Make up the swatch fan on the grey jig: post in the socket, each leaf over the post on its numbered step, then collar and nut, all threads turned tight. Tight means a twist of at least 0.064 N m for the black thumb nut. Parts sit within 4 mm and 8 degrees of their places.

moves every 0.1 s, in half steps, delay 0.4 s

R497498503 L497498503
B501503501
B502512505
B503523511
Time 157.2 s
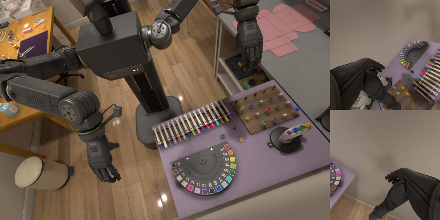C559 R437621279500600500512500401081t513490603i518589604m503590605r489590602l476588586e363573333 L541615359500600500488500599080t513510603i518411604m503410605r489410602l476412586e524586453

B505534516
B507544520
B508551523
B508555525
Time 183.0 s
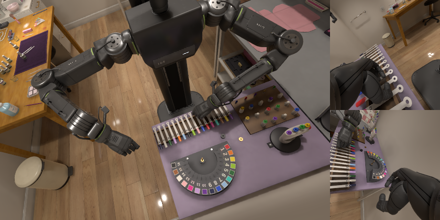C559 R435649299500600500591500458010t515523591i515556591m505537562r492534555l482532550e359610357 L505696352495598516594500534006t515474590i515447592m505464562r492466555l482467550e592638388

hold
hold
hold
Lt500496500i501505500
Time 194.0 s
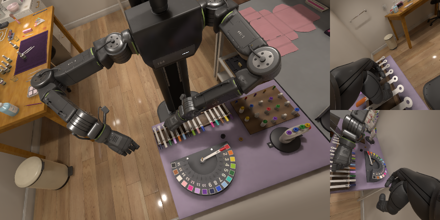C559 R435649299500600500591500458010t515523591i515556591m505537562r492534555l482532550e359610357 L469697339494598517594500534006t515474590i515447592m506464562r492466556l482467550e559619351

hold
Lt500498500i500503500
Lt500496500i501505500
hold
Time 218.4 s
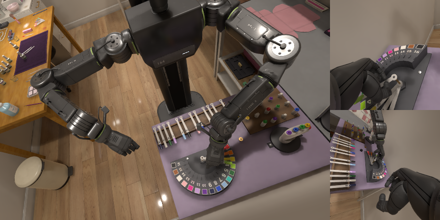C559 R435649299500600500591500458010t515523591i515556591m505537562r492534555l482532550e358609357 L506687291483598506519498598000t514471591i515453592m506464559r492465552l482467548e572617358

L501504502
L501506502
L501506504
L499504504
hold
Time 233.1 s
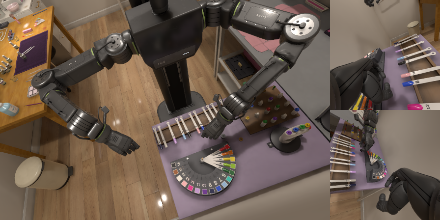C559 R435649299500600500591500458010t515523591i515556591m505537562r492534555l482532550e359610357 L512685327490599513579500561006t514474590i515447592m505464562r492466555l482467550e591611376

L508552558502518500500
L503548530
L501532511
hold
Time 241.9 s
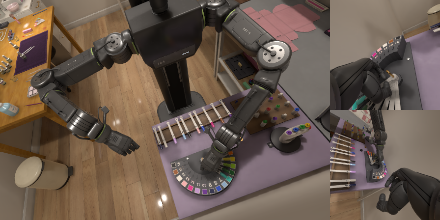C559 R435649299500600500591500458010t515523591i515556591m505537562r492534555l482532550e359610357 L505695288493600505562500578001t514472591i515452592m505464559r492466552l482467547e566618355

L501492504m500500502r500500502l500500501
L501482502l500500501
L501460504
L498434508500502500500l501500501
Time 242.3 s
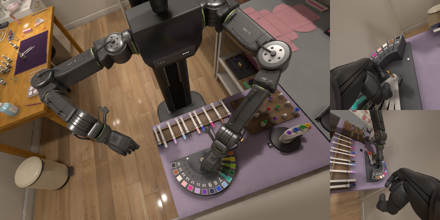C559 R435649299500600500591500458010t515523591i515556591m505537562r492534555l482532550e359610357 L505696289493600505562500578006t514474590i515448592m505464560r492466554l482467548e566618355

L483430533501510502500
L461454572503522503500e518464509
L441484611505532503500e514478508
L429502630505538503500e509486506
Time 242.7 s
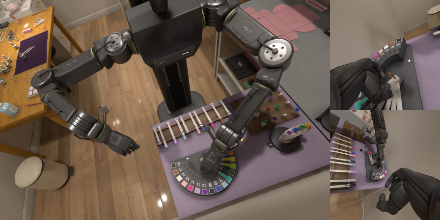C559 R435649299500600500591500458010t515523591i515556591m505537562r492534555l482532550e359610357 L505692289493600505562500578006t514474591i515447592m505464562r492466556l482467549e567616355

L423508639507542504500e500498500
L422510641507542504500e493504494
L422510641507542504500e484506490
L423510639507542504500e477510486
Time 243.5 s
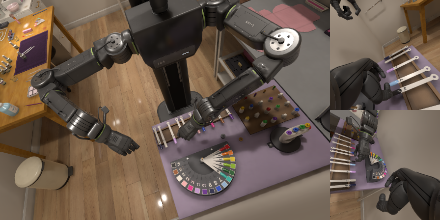C559 R435649299500600500591500458010t515523591i515556591m505537562r492534555l482532550e359610357 L482686328494599513588499547006t514474591i515447592m505464562r492466556l482467550e568609355

L495532513
L500518506
hold
hold
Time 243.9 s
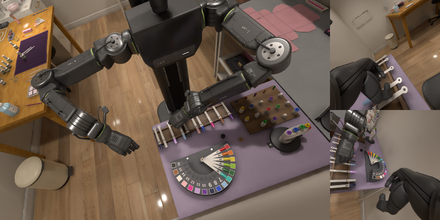C559 R435649299500600500591500458010t515523591i515556591m505537562r492534555l482532550e359610357 L475694341494599516594500535006t514474591i515447592m505464562r492466556l482467550e564616354

hold
L502504500500502500500
L502510500
L502514500
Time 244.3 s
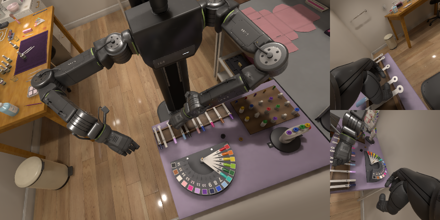C559 R435649299500600500591500458010t515523591i515556591m505537562r492534555l482532550e359610357 L475696341494598516594500534006t514474591i515447592m505464562r492466556l482467550e564618354

L501514502
L501510502
hold
L501500502
Lt500498500i500503500
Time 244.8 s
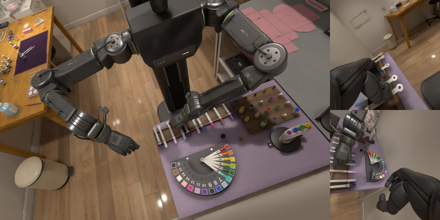C559 R435649299500600500591500458010t515523591i515556591m505537562r492534555l482532550e359610357 L475698341494598517594500534006t514474591i515447592m505464562r492466556l482467550e563619353

Lt500496500i500505500
Lt500496500
Lt500497500i500505500
Lt500497500i500505500
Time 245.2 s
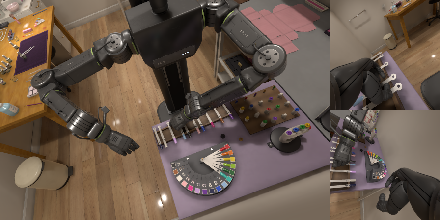C559 R435649299500600500591500458010t515523591i515556591m505537562r492534555l482532550e359610357 L475699341494598516594500534006t514474590i515447592m505464562r492466556l482467550e563619353

Lt500499500i500503500
Lt501500498i501502498r500500499
Lm500500498r500500498l500500499
Lt501497498i501503498r500500497l500500498
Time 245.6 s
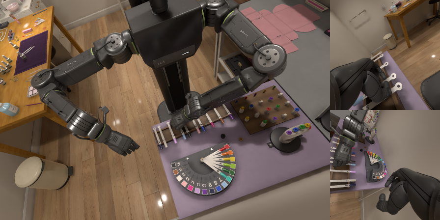C559 R435649299500600500591500458010t515523591i515556591m505537562r492534555l482532550e359610357 L475699341494598516594500534000t514470591i515452592m505464562r492466556l482467550e563619354

L501494502t500497499m500500498
L501488502
L501482502
L499482504
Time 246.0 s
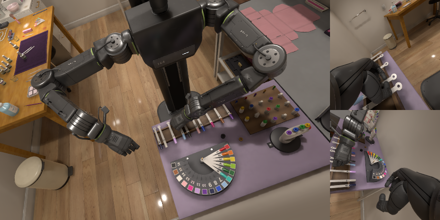C559 R435649299500600500591500458010t515523591i515556591m505537562r492534555l482532550e359610357 L475699341494598516594500534000t515472590i516453591m505464561r492466554l482467549e563619354

hold
L501494502
L501498502
hold
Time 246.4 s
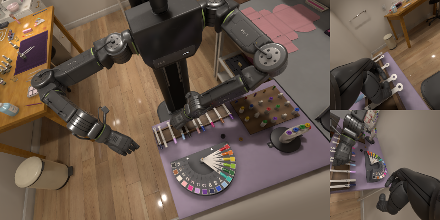C559 R435649299500600500591500458010t515523591i515556591m505537562r492534555l482532550e359610357 L476697341494598516594500534000t514471590i516453592m505464560r492466553l482467548e564618354

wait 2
L501488502
L501476502
L505452495
L510436484500496500500e508446500
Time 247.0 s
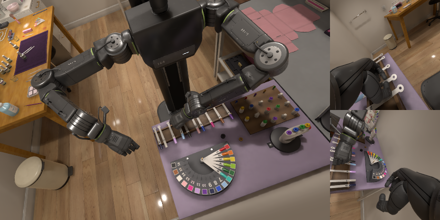C559 R435649299500600500591500458010t515523591i515556591m505537562r492534555l482532550e359610357 L475696341494598516594500534000t514471590i516453592m505464560r492466553l482467548e564617354

Re502502499 L527438451500490498500e515448506
L546454419500482498500e520466511
L561476392501478496500
L569490377501474496500
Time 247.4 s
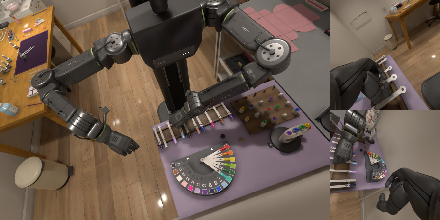C559 R435649299500600500591500458010t515523591i515556591m505537562r492534555l482532550e359610357 L476691340494598516594500534000t514471590i516453592m505464560r492466553l482467548e565615354

L570498373501474496500
L570498371499474498500
L570498373499474498500e491524496
L566500379499474498500
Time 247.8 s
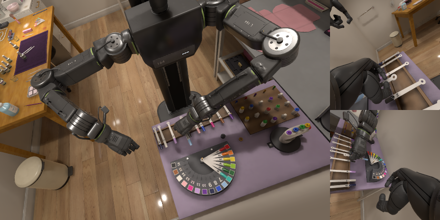C559 R435649299500600500591500458010t515523591i515556591m505537562r492534555l482532550e359610357 L485684323494598517589497545000t514471590i516453592m505464560r492466553l482467548e569609356

L558502395499476496500
L547506415499480498500
L530512446497488497500
L517520473
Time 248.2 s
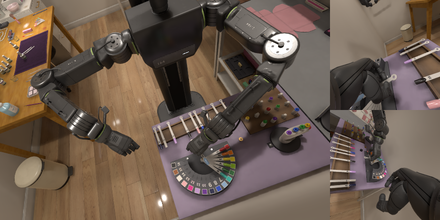C559 R435649299500600500591500458010t515523591i515556591m505537562r492534555l482532550e359610357 L497683300493598516581496558000t514471590i516453592m505464560r492466553l482467548e568614356

L506516491
hold
hold
hold
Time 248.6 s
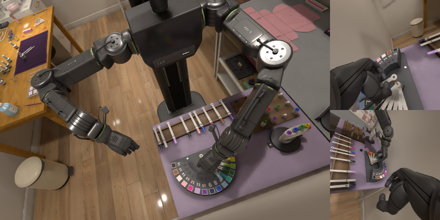C559 R435649299500600500591500458010t515523591i515556591m505537562r492534555l482532550e359610357 L504685288493599515576495565000t514471590i516453592m505464560r492466553l482467548e565618354

hold
L501500502498498500500
hold
L501502502498500501500
L501504502
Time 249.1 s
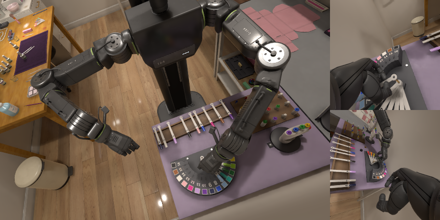C559 R435649299500600500591500458010t515523591i515556591m505537562r492534555l482532550e359610357 L504687288493599515575495565000t514471590i516453592m505464560r492466553l482467548e564619354

L501506502
L501506502
L501506504
hold
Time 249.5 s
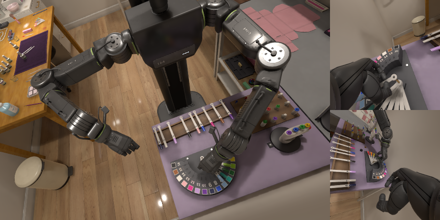C559 R435649299500600500591500458010t515523591i515556591m505537562r492534555l482532550e359610357 L504687288493599514575496566000t514471590i516453592m505464560r492466553l482467548e565619354

hold
hold
L501510502
L501520502
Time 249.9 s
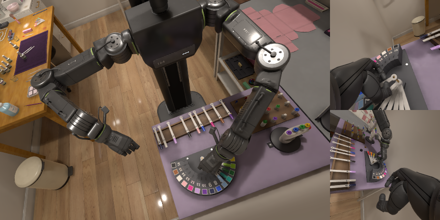C559 R435649299500600500591500458010t515523591i515556591m505537562r492534555l482532550e359610357 L504688288493599514575496566000t514471590i516453592m505464560r492466553l482467548e565620354

L501528502
L501528502
L501522502500498502500
L500514502501498502500
L501506502
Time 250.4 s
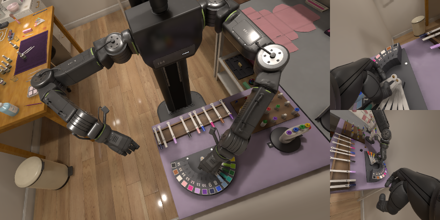C559 R435649299500600500591500458010t515523591i515556591m505537562r492534555l482532550e359610357 L504691288493599514575496566000t514471590i516453592m505464560r492466553l482467548e564622354

L501504502502500500500
L501502502
hold
hold
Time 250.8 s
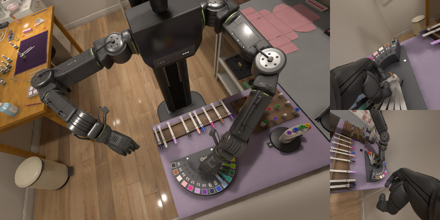C559 R435649299500600500591500458010t515523591i515556591m505537562r492534555l482532550e359610357 L504694288492599514575497566000t514471590i516453592m505464560r492466553l482467548e563624354

hold
Lt501499500i500501500
Lt501500500i500501500
Lt500501500i500499500
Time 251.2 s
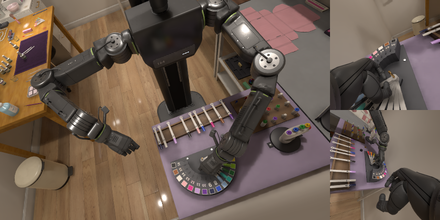C559 R435649299500600500591500458010t515523591i515556591m505537562r492534555l482532550e359610357 L504695288492599515575496566000t514471590i516453592m505464560r492466553l482467548e563625354

Lt500502500i500498500
Lt500503500i500496500
Li499495500m500500501r500500501l500500501
Lt500501500i499496500m500500502r500500502
Lm500500502l500500501
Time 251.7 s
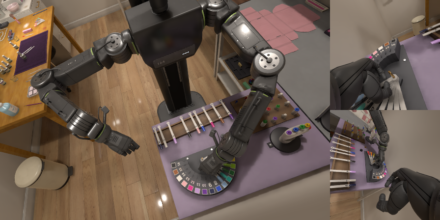C559 R435649299500600500591500458010t515523591i515556591m505537562r492534555l482532550e359610357 L504695288492599515575496566001t515472590i516453592m505464560r492466553l482467548e563625354

L500494502m500500502r500500502l500500501
L499486504l500500501
L501466504e507474498
L501444504e513462499
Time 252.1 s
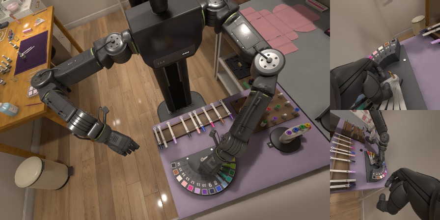C559 R435649299500600500591500458010t515523591i515556591m505537562r492534555l482532550e359610357 L504695288492599515575496566006t515474590i515448592m505464561r492466554l482467548e563625354

L500438523500504502500e524456504
L497450561500510502500
L494472602500518502500
L492492628500522502500
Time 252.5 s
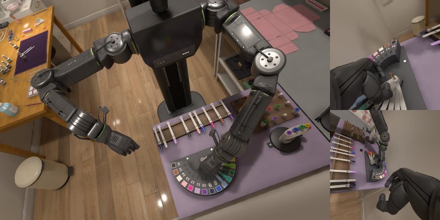C559 R435649299500600500591500458010t515523591i515556591m505537562r492534555l482532550e359610357 L504693288492599515575496566006t515474590i515448592m505464562r492466556l482467549e563623354

L491502640501524502500e556480539
L490508644501524502500e550476538
L490510644501526502500e541478533
L488510643501526502500e537486532
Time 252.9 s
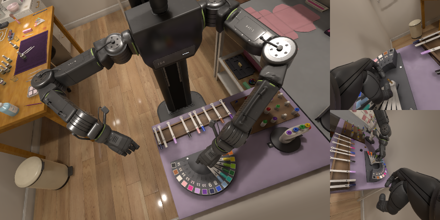C559 R435649299500600500591500458010t515523591i515556591m505537562r492534555l482532550e359610357 L503684299492599514579497561006t515474590i515447592m505464562r492466556l482467549e573614359

L488510642501526502500e532490529
L489512640501524502500e527498523
L492524620501520502500
L495542585502516500500
